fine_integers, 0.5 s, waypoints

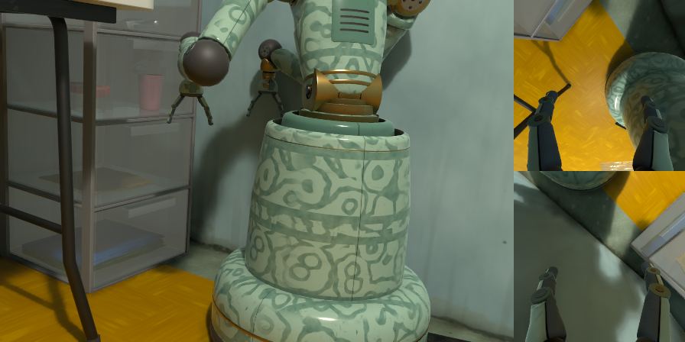R 407 63 468, 0 0 -100, 0 100 0, 83, tips 0 -49 96, 0 49 97. L 206 292 464, 0 0 -100, 0 -100 0, 83, tips 0 50 96, 0 -48 97. Camera -1074 412 627, 95 -22 -21, -20 -98 8
40691,6309,46791,2,-31398,36,8320,0,-4950,9645,0,4898,9687,20559,29242,46422,31394,-8,-28,8320,0,4964,9639,0,-4839,9689

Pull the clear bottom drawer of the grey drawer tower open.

40691,6309,46791,2,-31398,36,8320,0,-4950,9645,0,4898,9687,20559,29242,46422,31394,-8,-28,2699,0,4964,9639,0,1304,7734
